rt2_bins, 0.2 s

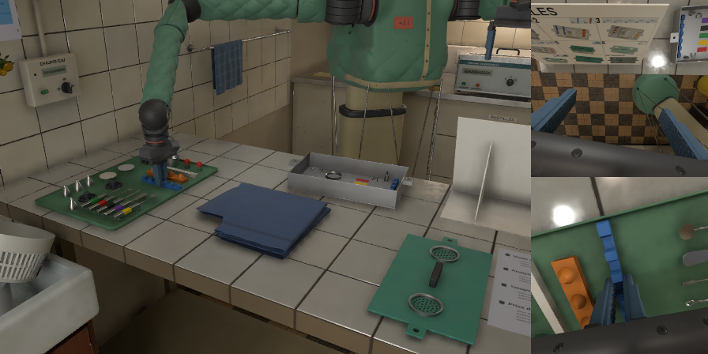R 385 -906 20, 0 0 -100, 75 -67 0, 11. L 657 4 397, 0 0 -100, -81 -59 0, 110. Base. Camera 1707 -850 589, -90 18 -40, 20 98 0

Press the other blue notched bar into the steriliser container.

0 128 128 128 128 128 128 254 128 128 128 128 128 128 0 128 128 128
